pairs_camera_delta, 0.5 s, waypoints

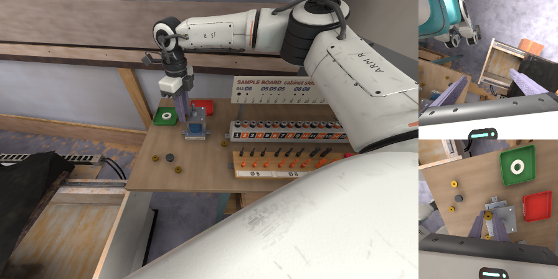R -96 -91 540, 0 64 77, 36 -72 60, 24. L -384 86 117, 0 64 77, -89 34 -29, 128. Base. Head -26 50. Camera 489, 0 -64 -77

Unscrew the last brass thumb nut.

R: position x=-1 y=-2 z=-1 rotation rx=+0.0 ry=-39.3 rz=-47.1 grip=-24 | L: position x=+0 y=+0 z=+0 | base forward=+0 left=+0 turn_left=+0.0
